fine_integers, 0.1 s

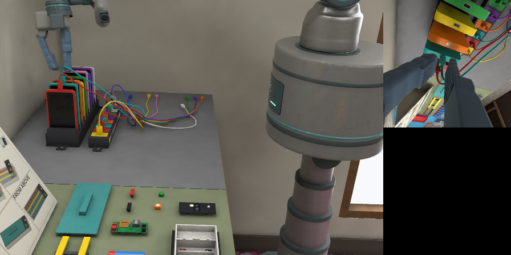R 743 32 204, -11 28 -95, -99 -10 8, 17. Base. Camera 444 1160 539, -4 -91 -40, -100 2 4
74270,3190,20392,-21976,20064,4098,1719,0,0,0

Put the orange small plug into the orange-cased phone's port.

72239,1463,23052,-22048,20326,3743,1718,-3,-2,-3
